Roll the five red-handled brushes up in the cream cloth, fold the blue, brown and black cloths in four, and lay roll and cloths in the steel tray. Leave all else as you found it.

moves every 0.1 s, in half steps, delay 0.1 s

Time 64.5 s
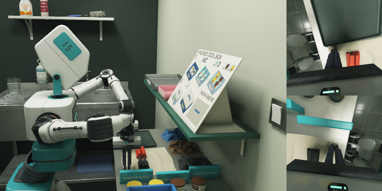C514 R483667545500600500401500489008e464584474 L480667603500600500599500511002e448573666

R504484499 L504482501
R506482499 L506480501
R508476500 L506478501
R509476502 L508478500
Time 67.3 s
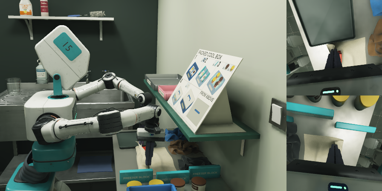C514 R509658549493600499401493489002e471583487 L500657606493600499599507511002e452577658

R502500500500500498507 L502500502500500498510
R506502501502500498512 L506500501501500496512
R508504500501500496500 L511500502501500496500
R508506500501500496519 L511500502501500496519
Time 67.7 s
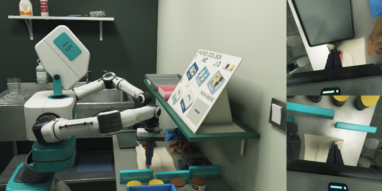C514 R509658549495600500401495489008e470583487 L501657606495600499599505511003e452576659

R506504501499500496500 L511500502501500496500
R506504501499500496507 L511500502501500496507
R507504503501500496500 L508500500501500496500
R506502501501500496500 L506500501499500496500
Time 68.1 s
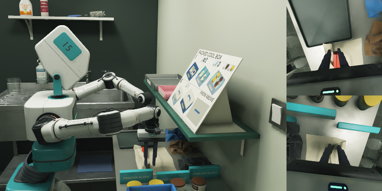C514 R511659549498600499401498489028e470583487 L503657606498600500599502511028e452576658

R504496499 L502496500
R502488500 L500490500
R502480500 L500482500
R502474500 L500478502
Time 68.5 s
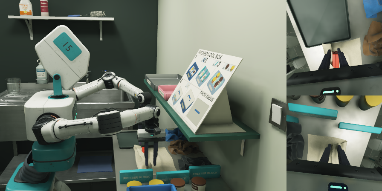C514 R512658549500600500401500489028e470583487 L504657606500600500599500511028e452576659

R502472500 L498476502
R502472498 L498476502
R499472496 L496474503
R497470496 L495474503
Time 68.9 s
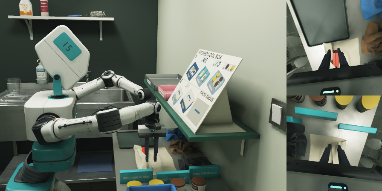C514 R512652548500600500401500489028e469580487 L504651607500600500599500511028e450573659

R495472497 L492476502
R495478495 L492482502
R495488497 L496490501
hold
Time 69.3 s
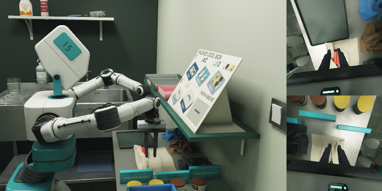C514 R511647548500600500401500489028e468579486 L502646607500600500599500511028e449571660

hold
hold
R502500498499488496500 L495504497502496500500
R505500497500478492503 L490508492502494500500
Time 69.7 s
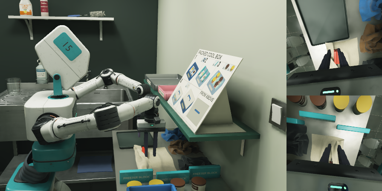C514 R511646548500600500401500488028e468578486 L502646607500600500599500511028e449571660

R507500496500474490500 L487512486500494500500
R505500497498472492505 L484514483500492500503
R505500495498472492500 L482514483500492500500
R507500494498472492503 L482514481500492500500
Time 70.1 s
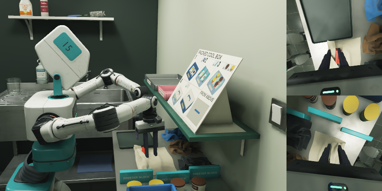C514 R512646547507600500405506468033e467579484 L499649604500600501599500517028e449571659

R509500496498472492500 L482516481500494500500
R508502498498472492500 L485516485500494500500
R508500498500474492500e494498489 L487514488498492500500
R510500498500474492500e494498489 L490514490498492500500
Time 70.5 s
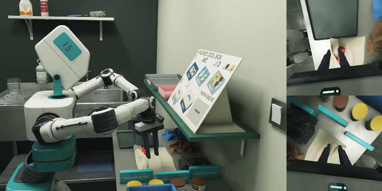C514 R514646546513599501415511449034e467579481 L496652601500600501598500522031e450571658

R512500499496470491500e497500495 L492514493
R515504503494468491503e500502498 L495516495
R517504505494468491500 L497516496
R519506504494468491504 L498514498
